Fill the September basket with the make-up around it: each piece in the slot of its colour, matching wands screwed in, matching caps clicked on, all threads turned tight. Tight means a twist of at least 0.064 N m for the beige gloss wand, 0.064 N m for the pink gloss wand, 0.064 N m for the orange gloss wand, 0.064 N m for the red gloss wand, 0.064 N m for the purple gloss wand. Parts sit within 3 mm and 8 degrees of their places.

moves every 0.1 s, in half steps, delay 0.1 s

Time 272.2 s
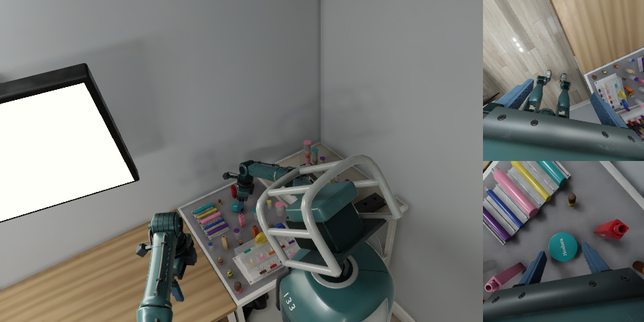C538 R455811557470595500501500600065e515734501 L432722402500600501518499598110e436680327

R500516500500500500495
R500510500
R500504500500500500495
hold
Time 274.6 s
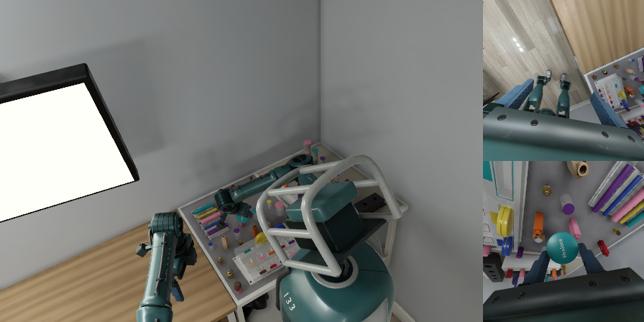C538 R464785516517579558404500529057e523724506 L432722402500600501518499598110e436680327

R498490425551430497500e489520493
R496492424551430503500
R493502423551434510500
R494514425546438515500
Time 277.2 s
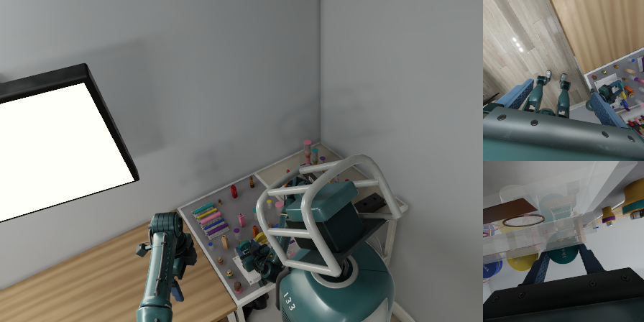C538 R462798489453531583413500451057e519741499 L432722402500600501518499598110e436680327

hold
R500500500500500500510
R500500500500500500507
hold
hold
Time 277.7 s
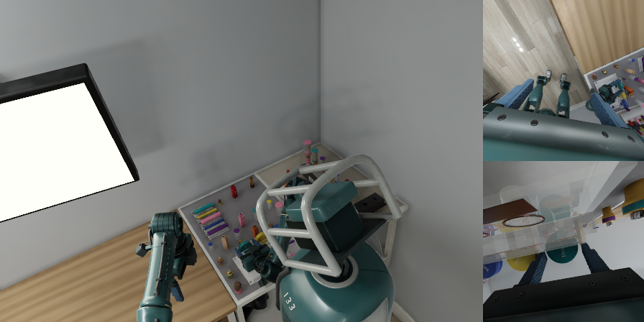C538 R462798489453531583413500451065e519741499 L432722402500600501518499598110e436680327

hold
hold
R500470500
R501440504
R512422517493502496500
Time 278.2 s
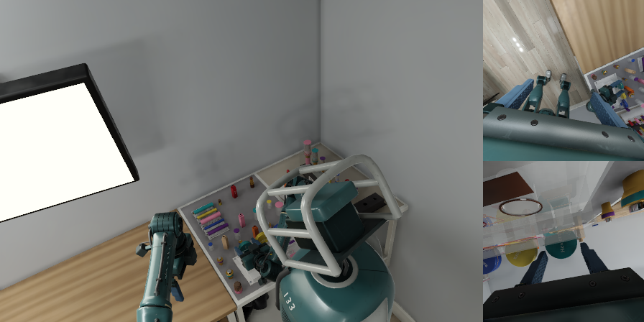C538 R462792489453532583413500451064e520738500 L432722402500600501518499598110e436680327

R526426536485504492495
R545454566473506485500
R563488591462508478495
R575506603456510478500
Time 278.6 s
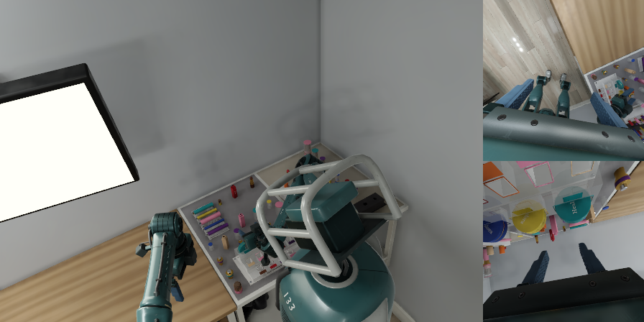C538 R471783502461551577411501454054e536716507 L432722402500600501518499598110e436680327

R578508604454512479495
R579508601451512477500e602388471
R575506596452512479495
R569506588455510482500
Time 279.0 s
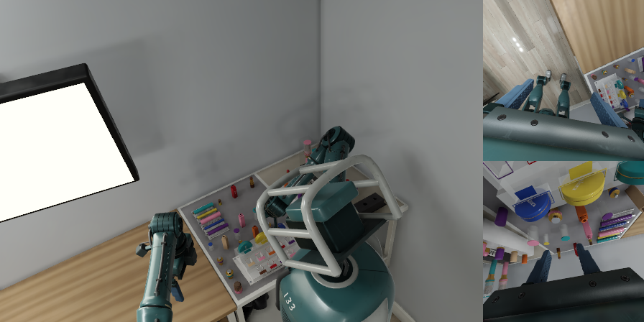C538 R488784523478579557407501462044e557692502 L432722402500600501518499598110e436680327

R562504581458508486495
R559502576460508487500
R556502575463508488494e507496496
R553502572463508488500e513528502
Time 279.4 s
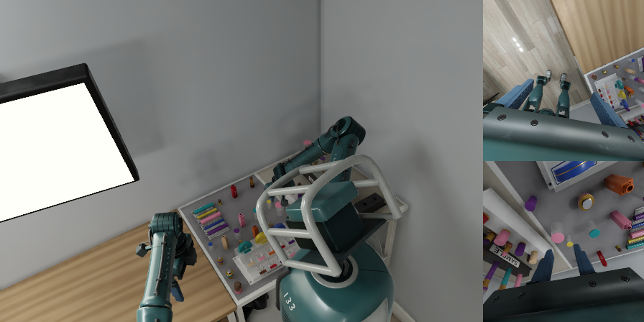C538 R502785540490594533405500468033e560685499 L432722402500600501518499598110e436680327

R556504573460508487500e502548512
R558506574459508488500
R550512562464506490500
R533520540477504494500
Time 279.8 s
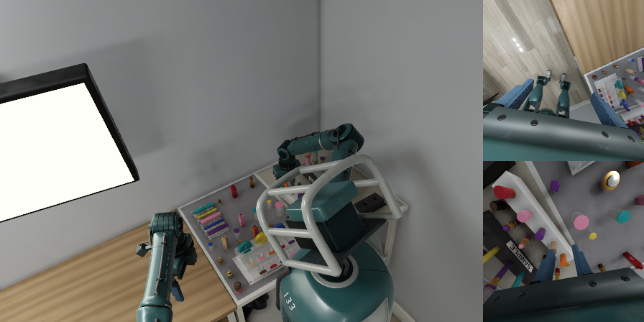C538 R514786555498600505403500474033e557695503 L432722402500600501518499598110e436680327

R517520522489502497500
hold
hold
R500500500
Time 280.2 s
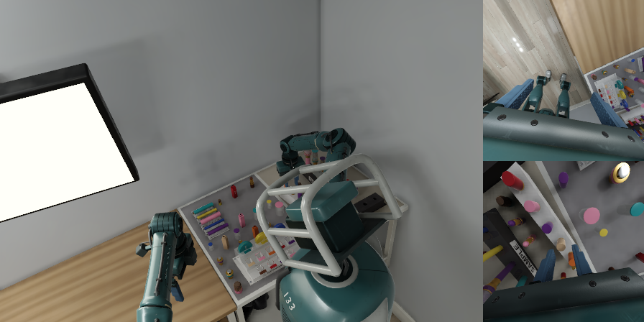C538 R516789558500600499403499475033e554698504 L432722402500600501518499598110e436680327

hold
hold
R506510500501500498500
R510522499501500498496
R508534500
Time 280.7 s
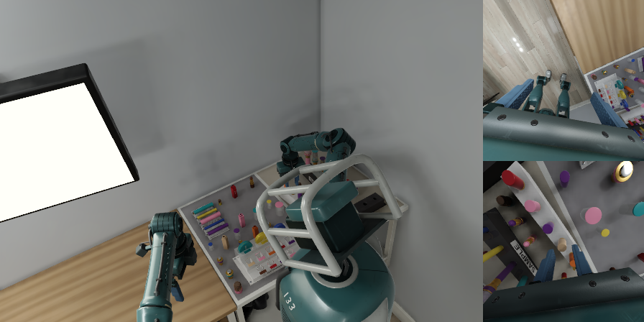C538 R517791558501600500403501475033e553699504 L432722402500600501518499598110e436680327

R502540499
R500534500
R500522500500500500496
R500508500500500500496
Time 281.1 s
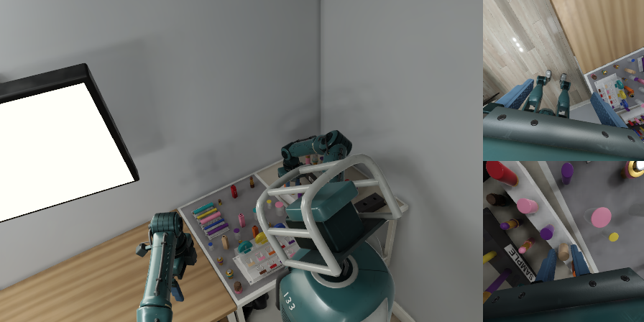C538 R517798558501600500403501475027e550701505 L432722402500600501518499598110e436680327

R500502500500500500496
R500500500500500500496
R500500500500500500496
R500500500500500500496
